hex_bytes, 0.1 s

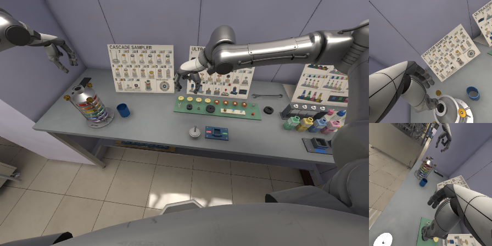R 13 408 480, 0 100 0, -93 0 36, 57, tips 13 14 134, 25 88 136, 7 88 135, -11 44 71. L -485 329 536, 0 100 0, -7 0 -100, 36, tips 14 -25 134, 25 -77 135, 7 -77 135, -11 -43 71. Base. Camera 1480, 0 81 59, 100 0 0

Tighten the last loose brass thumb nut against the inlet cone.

8008008008008008007298008008008008008008008008008008008007E77B68008117FE71AA79800800800800800800800800800800800800800800800
